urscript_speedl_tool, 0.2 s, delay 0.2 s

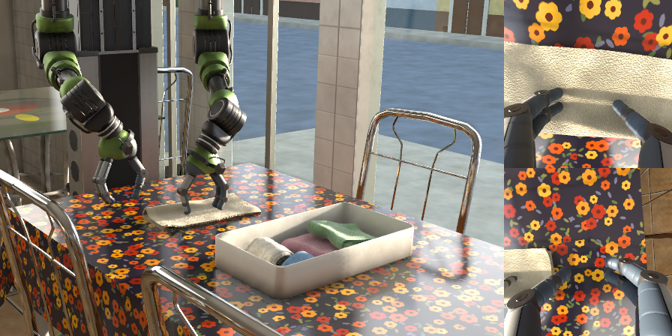R -292 514 1631, 10 98 -14, -82 0 -57, 48, tips 0 -33 145, 12 32 146, -12 32 147. L -116 587 1790, 0 100 0, -83 0 -56, 71, tips 0 45 146, 12 -44 147, -12 -44 147. Base. Camera 1391, 0 26 97, 100 -2 0

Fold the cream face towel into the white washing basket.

speedl(in_tool([0.000, 0.000, 0.000, 0.00, 0.00, 0.00]), a=5) # right
rq_move(158) # right
set_thumb([0.000, 0.000, 0.000]) # right
set_index([0.000, 0.000, 0.000]) # right
set_middle([0.000, 0.000, 0.000]) # right
speedl(in_tool([-0.001, 0.000, 0.008, 0.00, 0.00, 0.00]), a=5) # left
rq_move(110) # left
set_thumb([0.000, 0.000, 0.000]) # left
set_index([0.000, 0.000, 0.000]) # left
set_middle([0.000, 0.000, 0.000]) # left
set_base([0.000, 0.000, 0.00])
